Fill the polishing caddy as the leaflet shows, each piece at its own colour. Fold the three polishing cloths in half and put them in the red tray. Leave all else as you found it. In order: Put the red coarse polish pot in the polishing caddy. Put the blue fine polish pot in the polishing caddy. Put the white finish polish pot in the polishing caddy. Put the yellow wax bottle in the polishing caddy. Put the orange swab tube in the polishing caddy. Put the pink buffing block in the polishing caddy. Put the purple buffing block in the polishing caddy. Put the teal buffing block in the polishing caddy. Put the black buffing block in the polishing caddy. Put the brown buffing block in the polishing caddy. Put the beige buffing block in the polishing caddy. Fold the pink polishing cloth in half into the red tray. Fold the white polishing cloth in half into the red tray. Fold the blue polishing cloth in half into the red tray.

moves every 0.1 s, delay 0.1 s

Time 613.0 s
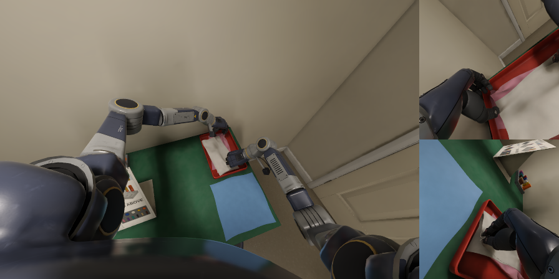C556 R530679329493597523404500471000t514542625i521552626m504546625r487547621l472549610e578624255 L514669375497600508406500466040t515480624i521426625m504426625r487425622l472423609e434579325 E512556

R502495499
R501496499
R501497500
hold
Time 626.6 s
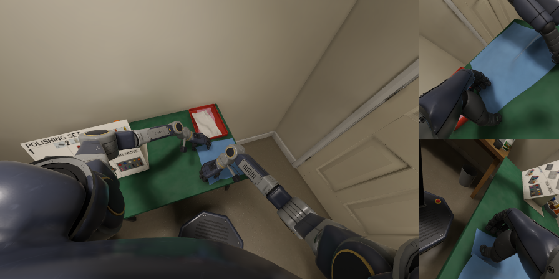C556 R501684312500600500404500473037t515521624i521573625m504573625r487574621l473575609e568625260 L486684357503600500402503481068t515495624i521412625m504412625r487411622l473411609e412595308 E512556

hold
R500500499
hold
R501501499
R501505499501501501500
R500508499
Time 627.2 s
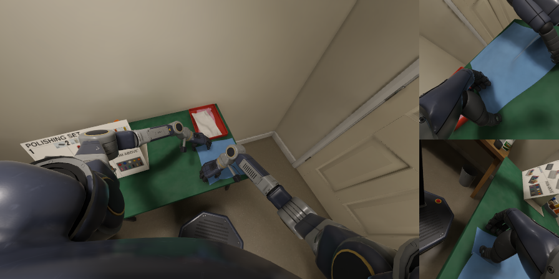C556 R501685312500600500404500473038t515520624i521574625m504574625r487574621l473576609e568625260 L486684357503600500402503481068t515495624i521412625m504412625r487411622l473411609e412595308 E512556

R500509499
R501509498
R501507498t500501501
R501505498
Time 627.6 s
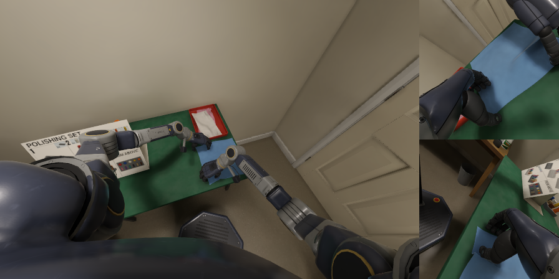C556 R501686313500600501403500474039t515519624i521574625m504574625r487574621l473576609e568625261 L486684358503600500402503481068t515495624i521412625m504412625r487411622l473411609e412595308 E512556

R501504498
R501504498r500496500l500496500
R502504498t500510499i500495500m500497500r500495500l500495500
R503503498t500504500i500496500m500496500r500497500l500497500
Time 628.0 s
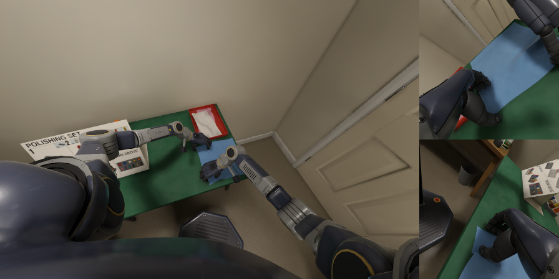C556 R501685312500600501404501474038t515521624i521574625m504574625r487572621l472574609e568625260 L486684357503600500402503481068t515495624i521412625m504412625r487411622l473411609e412595308 E512556

R503503499t500501500i500500501m500499500r500497500l500497500
R502503499t501512497i500495499m500497499r500497500l500497500
R503504499t503527492i500487497m500493498
R503503499t504539484i499479494m500489497r500498500l500498500
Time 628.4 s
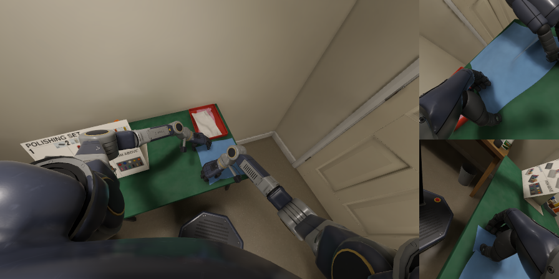C556 R502685313500600501404500474029t515526623i521570625m504570625r487568621l472570609e568625260 L486684357503600500402503481068t515495624i521412625m504412625r487411622l473411609e412595308 E512556

R503503499i499481494m500490497r500497500l500497500
R504502500t502517492i499486495m500492498r500495500l500495500
R504503500m500493498r500495500l500495500
R504503500t502516492i500484495m501492498r500496500l500496500
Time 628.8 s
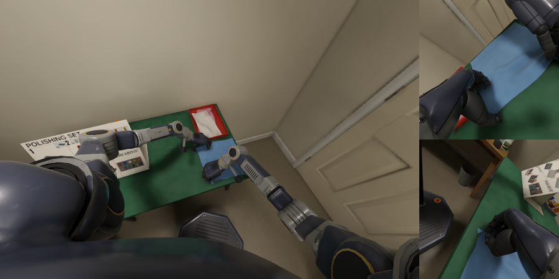C556 R503686313499600500404499474000t517549617i520562623m504563623r487564621l472566609e569626259 L486684357503600500402503481068t515495624i521412625m504412625r487411622l473411609e412595308 E512556

R504504501t502515493r500497500l500497500
R505504501t502514494r500497500l500497500
R505505500t501511495i500484495m500492498r500497500l500497500
Rt500507497i500486496m500493498
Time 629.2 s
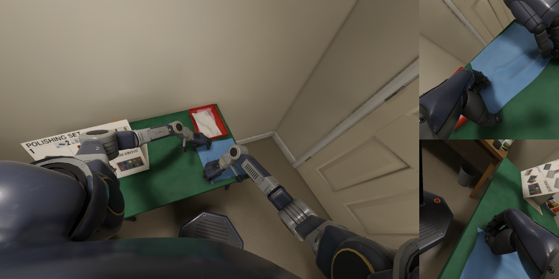C556 R503686313498600500404498474000t517550618i521563624m505563624r487560622l472561609e569626260 L487684357503600500402503481068t515495624i521412625m504412625r487411622l473411609e412595308 E512556

Rt500502499i500488497m500493498r500498500l500498500
Rt499498501i499490498m500495499
Rt499495503i499493499m500496500
Rt498492504i499494499m500498500
Rt498491504i500496500r500499500l500499500
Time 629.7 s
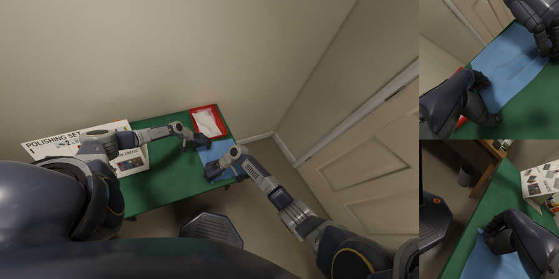C556 R503686313498600500404498474000t517547620i521563625m504560625r487557622l472559609e569626260 L487684357503600500402503481068t515495624i521412625m504412625r487411622l473411609e412595308 E512556

Rr500498500
Rt499495502l500498500
hold
R503506499
R501505499t500497501i500497499r500502500l500502500
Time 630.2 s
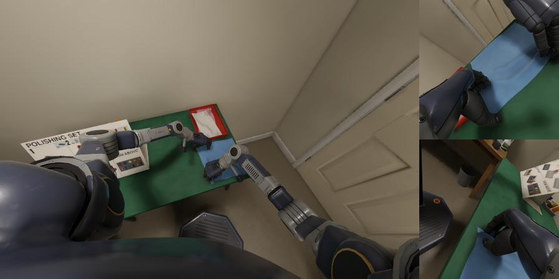C556 R503685313498600500404498474007t515539623i521563626m504560625r488555621l472557609e569626260 L487684357503600500402503481068t515495624i521412625m504412625r487411622l473411609e412595308 E512556

R500504498t500498500r500501500l500501500
R500503498t501507498i500494498m500498499r500499500
R500503498t501514495i500490497m500496499r500499500l500499500
R500502498t502518493i499488496m500496498
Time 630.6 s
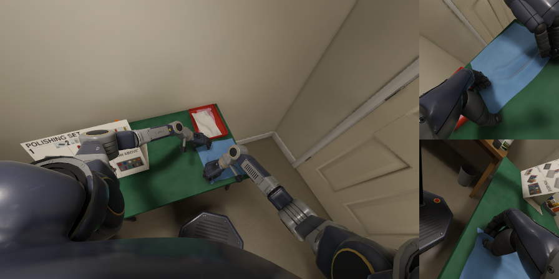C556 R503686313499600500403499474006t515539623i521560625m504558624r487556622l472558609e569626259 L486684357503600500402503481068t515495624i521412625m504412625r487411622l473411609e412595308 E512556

hold
R499502498m500497499
hold
R500501498
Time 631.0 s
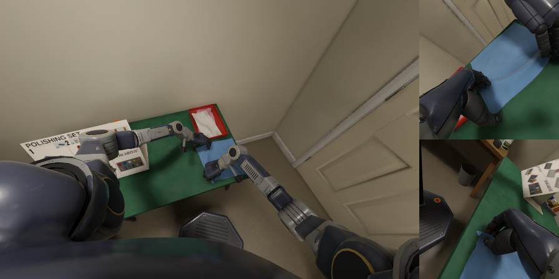C556 R502686313499600500404499474000t515543622i520558624m504558624r488555621l472557609e568626259 L486684357503600500402503481068t515495624i521412625m504412625r487411622l473411609e412594308 E512556

hold
Rt503514494r500499500l500499500
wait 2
L501500498500497500500
L502500498500494499500
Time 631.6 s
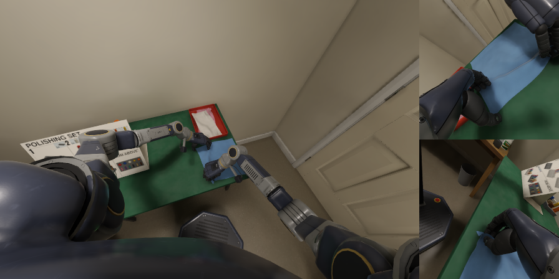C556 R502686313499600501404499474000t515543622i520558624m504558624r487555621l472557609e568626259 L487684357503600500402503480068t515495624i521412625m504412625r487411622l473411609e412594308 E512556

L503499497500493499500
L502499497500493500500
L502499498501494500500
L502500498501494499500
